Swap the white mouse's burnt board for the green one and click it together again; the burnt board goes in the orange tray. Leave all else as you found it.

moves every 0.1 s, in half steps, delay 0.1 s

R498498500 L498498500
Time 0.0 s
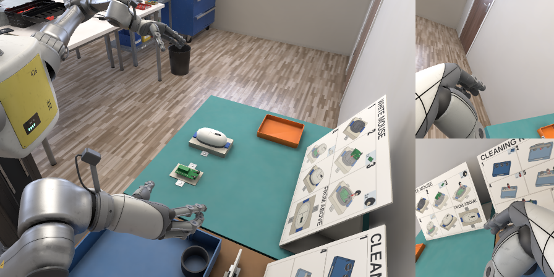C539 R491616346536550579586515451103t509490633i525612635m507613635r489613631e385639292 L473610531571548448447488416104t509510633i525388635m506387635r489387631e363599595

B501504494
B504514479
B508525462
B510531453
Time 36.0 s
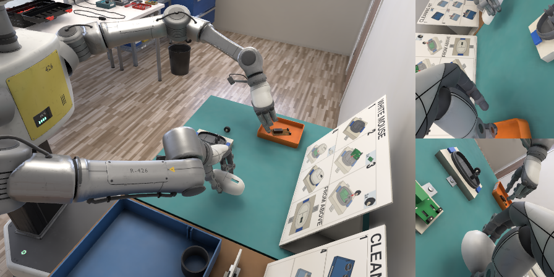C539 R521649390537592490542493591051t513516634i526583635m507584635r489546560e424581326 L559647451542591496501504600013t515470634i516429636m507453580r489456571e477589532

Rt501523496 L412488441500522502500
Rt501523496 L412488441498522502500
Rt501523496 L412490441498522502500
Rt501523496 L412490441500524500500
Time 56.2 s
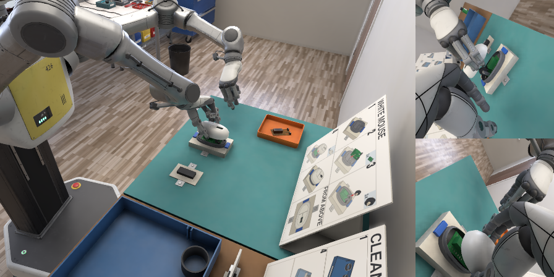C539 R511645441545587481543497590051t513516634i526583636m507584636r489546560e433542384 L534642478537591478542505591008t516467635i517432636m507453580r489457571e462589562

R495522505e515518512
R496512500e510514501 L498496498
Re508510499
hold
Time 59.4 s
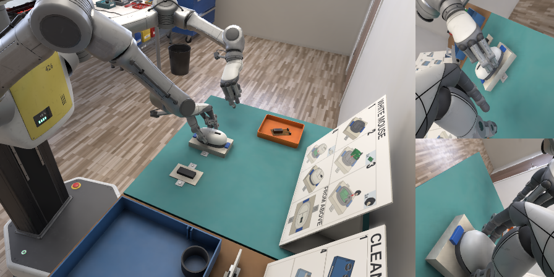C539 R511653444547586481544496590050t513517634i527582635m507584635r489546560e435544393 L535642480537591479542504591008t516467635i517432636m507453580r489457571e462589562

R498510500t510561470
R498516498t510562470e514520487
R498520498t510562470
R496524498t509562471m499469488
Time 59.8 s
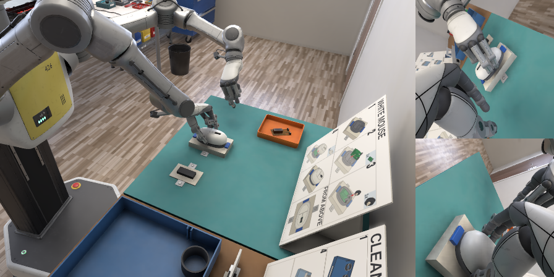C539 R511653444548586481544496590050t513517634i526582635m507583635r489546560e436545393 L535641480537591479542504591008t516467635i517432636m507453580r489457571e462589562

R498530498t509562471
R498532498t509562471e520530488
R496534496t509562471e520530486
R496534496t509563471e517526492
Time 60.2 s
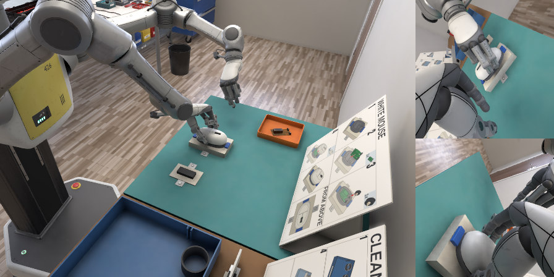C539 R511654445548585481544496590050t513515634i526581635m507582634r489546560e437546392 L534641480537591479542504591008t516467635i517432636m507453580r489457571e462589562

Rt509563471e515524496
Rt509563471
Rt509563471
Rt509563471
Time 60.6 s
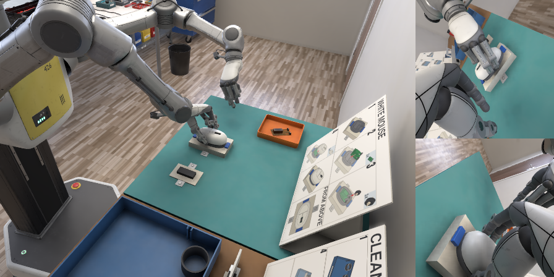C539 R511654445549585481544495590050t513515634i526580635m507582634r489546560e437546391 L535641480537591479542504591008t516467635i517432636m507453580r489457571e462589562

R496536496t509563472
R496538496t509563472
R496538496t509563472
Rt509563472
Rt509563472
Rt509564472
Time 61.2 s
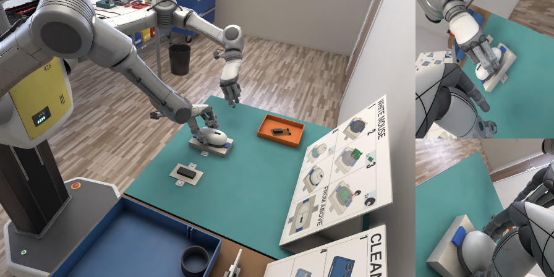C539 R511654445549585481544495590050t513514633i525580635m507581634r489546560e437547391 L535641480537591479542504591008t516467635i517432636m507453580r489457571e462589562

R495538493t509564472
R495540493t509564472
R497544494t509563472 L500500498
Rt509564472
Rt509564472
Rt509564472
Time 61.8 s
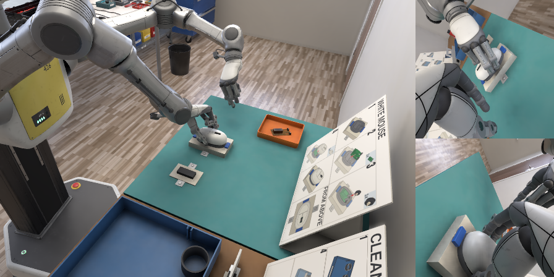C539 R511655445549585482544494590050t513514633i525579634m507581634r489546560e437547391 L534641480537591479542504591008t516467635i517432636m507453580r489457571e462589562

Rt509564472
R497542494t509564472
R497536494t509564472
R497530494t509564472
R497522494t509564472
R495516493t509564472
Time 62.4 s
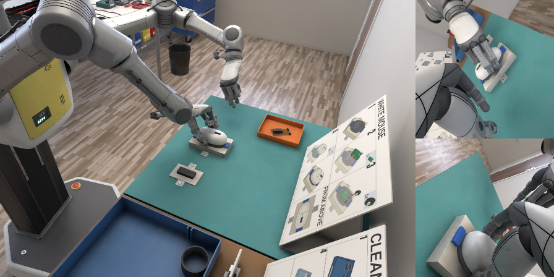C539 R511654445548586482544495590050t513514633i525580634m507581634r489546560e437547390 L535642480537591479542504591008t516467635i517432636m507453580r489457571e462589562

R495508495t509564472
R495502495t509563472
R495496495t509563472
R495490495t509563472
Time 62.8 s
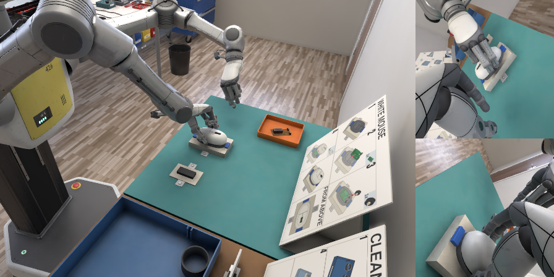C539 R511654445547586481544496590050t513515633i526580635m508582634r489546560e437546390 L535642480537591479542504591008t516467635i517432636m507453580r489457571e462589562

Rt509562472i496469490m498470488
R496494498t509562472
Rt509563472
Rt509563472
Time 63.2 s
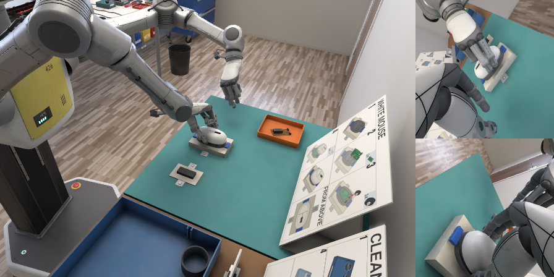C539 R511653444547586481544496590050t513515633i526580635m508582635r489546560e436545389 L535641479537591479542504591008t516467635i517432636m507453580r489457571e462589562

Rt509563472
Rt509563472
R498496498t508557477i497473492m498473490
R498492498t506551483i498477494m498477492
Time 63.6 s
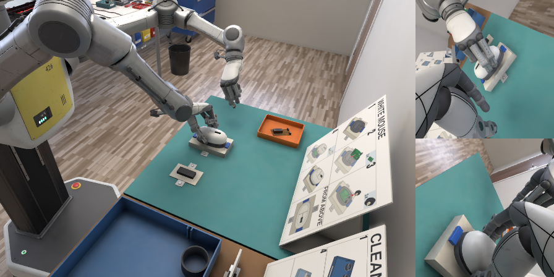C539 R511653444547586481544496590050t513515633i525580635m508582635r489546560e436545389 L535642480537591479542504591008t516467635i517432636m507453580r489457571e462589562

R498490500t505545487i498479496m499480494
R496488500t505542489i498481496m500481494
R496490500t504540490i498482496m500482495
Rt504538491
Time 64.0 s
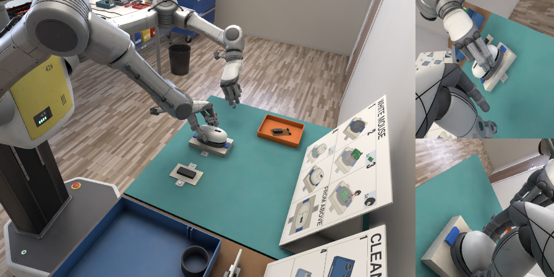C539 R511651444547586481544496590050t513515634i525581635m507582635r489546560e435544389 L535642480537591479542504591008t516467635i517432636m507453580r489457571e462589562

R498498498t504537491i499483496m499483495
Rt504536492i499484497
Rt503535492m499484495
Rt503535493i498485497
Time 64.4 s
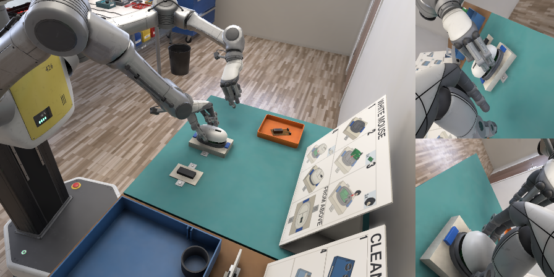C539 R511651444547586481544496590051t513514634i526581635m507582635r489546560e435544389 L535642480537591479542504591008t516467635i517432636m507453580r489457571e462589562

R498502500502500500500t506550484i497477494m499477492
R500510500506502501500t509562473i496469490m498470488
R500516500508504501500t509563472
R498516500t509564471i497467489m499468487
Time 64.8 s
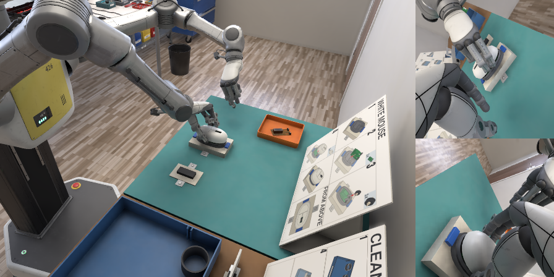C539 R511652444546587482545494589050t513515634i525581635m506582635r489546560e436545387 L535642480537591479542504591008t516467635i517432636m507453580r489457571e462589562

R496510500t509563471i498466489
Rt509564471
Rt509564470
Rt509564470
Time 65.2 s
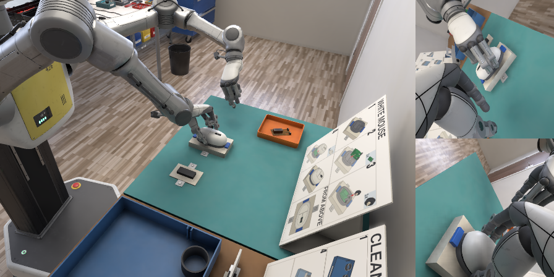C539 R511654445546587483546493589050t513515634i527580635m507582635r489546560e437547387 L535642480537591479542504591008t516467635i517432636m507453580r489457571e462589562

Rt509564470
R496502500t509564470
R496506500t509564470e507510505
R496512498t509564470e509512505
R498516498t509564470
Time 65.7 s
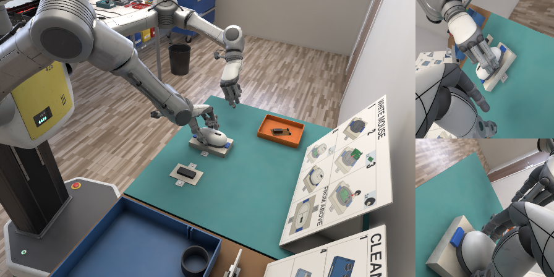C539 R511654445546587483546493589050t513515634i527580635m507582635r489546560e437547388 L535642480537591479542504591008t516467635i517432636m507453580r489457571e462589562

R498522498t509564470
R498526498t509565469i495468489
R498530498t509565470
R498532496t509565470e517528492
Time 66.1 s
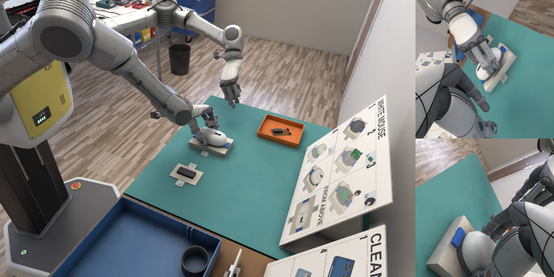C539 R511654445547587484546492589050t513514634i526580635m507581635r489546560e438547389 L534641479537591479542504591008t516467635i517432636m507453580r489457571e462589562

R498532496500500502500t509565470e515528490
Rt509566470m500470488
Rt510566470
Rt509566470
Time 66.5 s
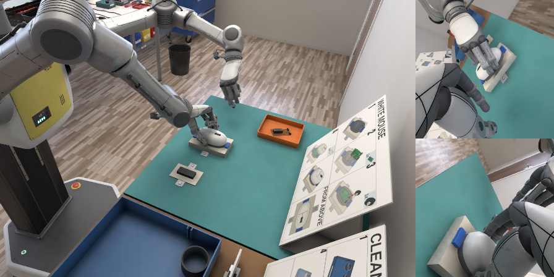C539 R511655445548586483545492589050t513513634i524579635m506580634r489546560e438548388 L534641480537591479542504591008t516467635i517432636m507453580r489457571e462589562

Rt509566470
R496534496t509566470
R496538496t509566470
R497540494t509566470
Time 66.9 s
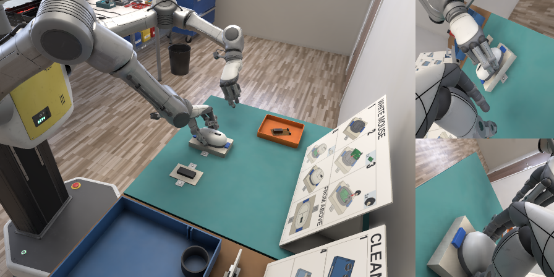C539 R511655445548586483545492589050t512513633i524578635m507580634r489546560e438548388 L534641480537591479542504591008t516467635i517432636m507453580r489457571e462589562

Rt510566471
Rt509566471
Rt509566471
Rt510566471
R497540494t510566471
R497544494t510566471
R497546494t510566471
Rt510566471
Rt510566471
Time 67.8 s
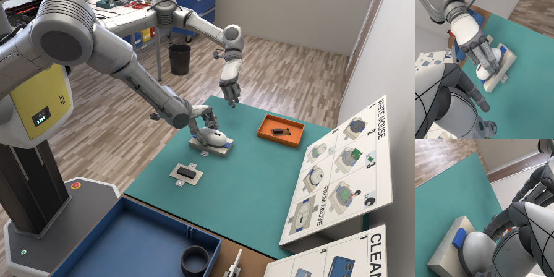C539 R511655445548586484545491589050t512513633i523578634m507579634r489546560e438549388 L534641480537591479542504591008t516467635i517432636m507453580r489457571e462589562

Rt510566471
Rt510566471
R497542494t510566471
R497534494t510566471
R497526494t510566471
R497520494t510566471
R497512494t510566471
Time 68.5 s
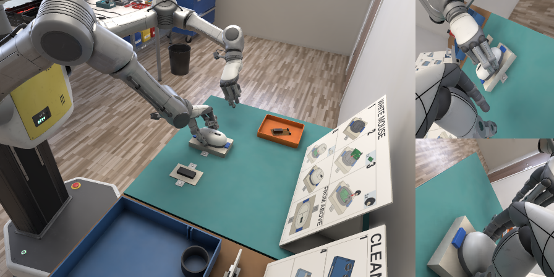C539 R511655445547586484545492589050t512513633i524578634m508579634r489546560e438549388 L535642480537591479542504591008t516467635i517432636m507453580r489457571e462589562

R496506496t509566471
R496498496t509566471
R496492496t509566471
R496490496t509566471
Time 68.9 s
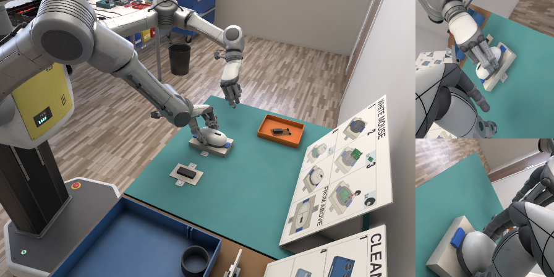C539 R511654445546587483545493589050t513513633i524579635m508580634r489546560e437548387 L535642480537591479542504591008t516467635i517432636m507453580r489457571e462589562

Rt509566471
Rt510566471
R498498500t510566471
Rt510566471
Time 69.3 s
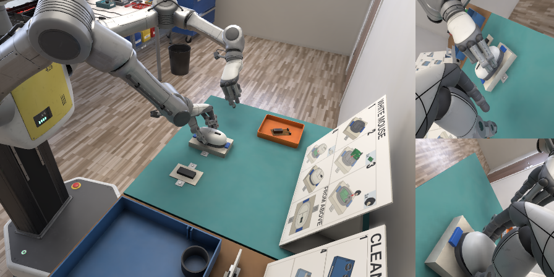C539 R511653444546587483545493589050t513513633i525578635m508580634r489546560e437547386 L535641480537591479542504591008t516467635i517432636m507453580r489457571e462589562

Rt510566471
Rt509564474i498471491m497472489
R498494498t508558480i498475493m497476491
R498490498t506551485i498479495m498479493
R498488500t506547487i498480495m500481494
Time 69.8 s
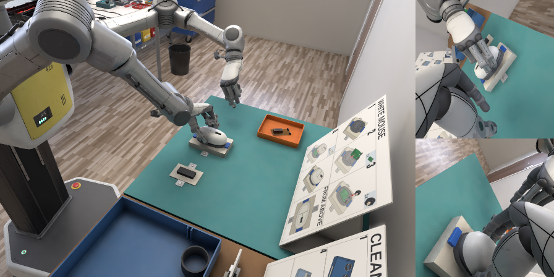C539 R511653444546587483545493589050t513514633i525579635m506580635r489546560e437547386 L535642480537591479542504591008t516467635i517432636m507453580r489457571e462589562

R496490500t505543489i499480495m500481494
Rt505541490i499481496m499481494
R498496498t505540491i498482496m499482495
Rt505539491i498483496m499483495
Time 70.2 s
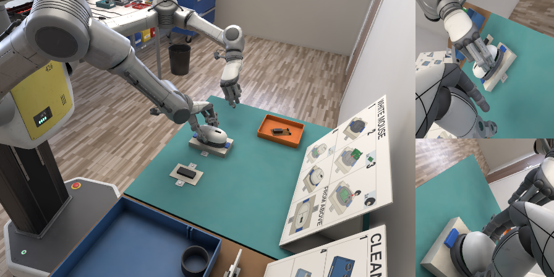C539 R511651445546587483545493589050t512513634i526579635m507581635r489546560e436546386 L535642480537591479542504591008t516467635i517432636m507453580r489457571e462589562

Rt505538491
R498500500t505544488i498480495m499480493
R498508502498500498500t509561475i497470490m499471488
R496514502t510565471i497468489m498469487
R496512502498502498500t510565471
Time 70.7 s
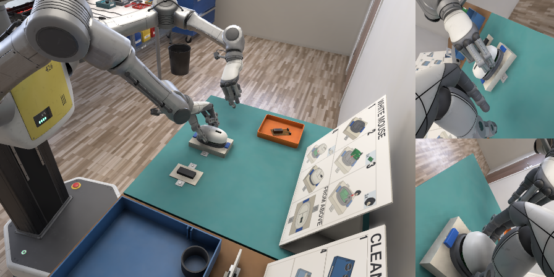C539 R511652445547587483545493589050t513514634i526580635m508581635r489546560e436546387 L535642480537591479542504591008t516467635i517432636m507453580r489457571e462589562

R498510498t510565470m498469486
R496506498t510564470i496469489m501468486
R496506498t510564470
Rt510564470
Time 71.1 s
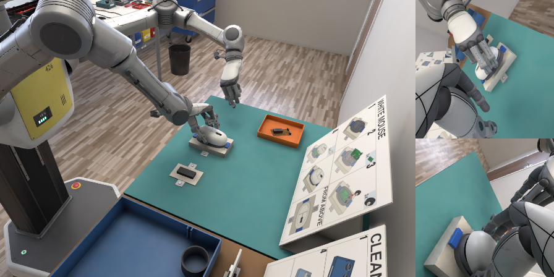C539 R511653445548586482546493588048t513515634i527577635m507581635r489546560e436546390 L535641480537591479542504591008t516467635i517432636m507453580r489457571e462589562

Rt510564470m497469487
Rt509561474i495473491m496472489
R496500498t508554481i495477493m496476492
R496494498t507549484i496479494m497479493
